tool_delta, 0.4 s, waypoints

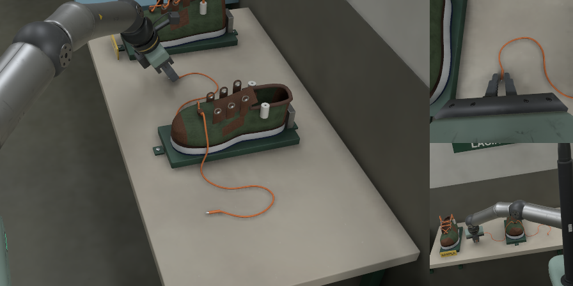R -64 915 1248, 45 87 22, 44 0 -90, 14. Camera 932, 3 68 74, 100 -5 0

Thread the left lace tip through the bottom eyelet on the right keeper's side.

R501500504500500500500
